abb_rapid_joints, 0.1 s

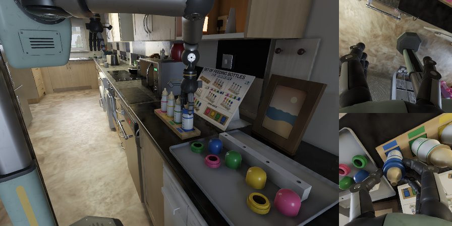R joints 89 41 -106 92 -74 -1 86, 545 -246 1043, 0 0 -100, 56 83 0, 49, tips 0 -36 144, 23 23 146, 0 31 146, -23 20 146. L joints 158 61 -134 136 -84 32 -116, 363 320 1300, 0 1 -100, 0 -100 -1, 126, tips 0 76 145, 23 -74 147, 0 -74 147, -23 -74 147. Torso joints 931. Base. Camera -18 -794 1331, 59 72 -37, 77 -63 0
T_ROB_R: MoveAbsJ [89.2,40.8,-105.8,92.1,-73.7,-1.1,85.5], vmax, fine, tool0;
T_ROB_R: g_MoveTo 49.5;
T_ROB_R: Set_thumb [0.0,-35.8,144.1];
T_ROB_R: Set_index [23.0,22.6,145.9];
T_ROB_R: Set_middle [0.0,31.3,146.0];
T_ROB_R: Set_ring [-23.0,19.7,146.2];
T_ROB_L: MoveAbsJ [157.7,61.3,-134.4,135.5,-83.7,32.0,-116.2], vmax, fine, tool0;
T_ROB_L: g_MoveTo 126.1;
T_ROB_L: Set_thumb [0.0,75.7,144.9];
T_ROB_L: Set_index [23.0,-74.1,146.5];
T_ROB_L: Set_middle [0.0,-74.1,146.5];
T_ROB_L: Set_ring [-23.0,-74.1,146.5];
Set_torso [930.8];
Set_base [0.0,0.0,0.0];

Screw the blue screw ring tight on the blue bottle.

T_ROB_R: MoveAbsJ [87.0,40.5,-105.6,91.0,-72.5,-2.5,106.3], vmax, fine, tool0;
T_ROB_R: g_MoveTo 34.6;
T_ROB_R: Set_thumb [0.0,-8.6,136.4];
T_ROB_R: Set_index [23.0,7.6,141.5];
T_ROB_R: Set_middle [0.0,17.4,143.3];
T_ROB_R: Set_ring [-23.0,5.1,141.6];
T_ROB_L: MoveAbsJ [156.7,61.4,-134.8,135.7,-82.9,30.8,-115.8], vmax, fine, tool0;
Set_torso [937.8];
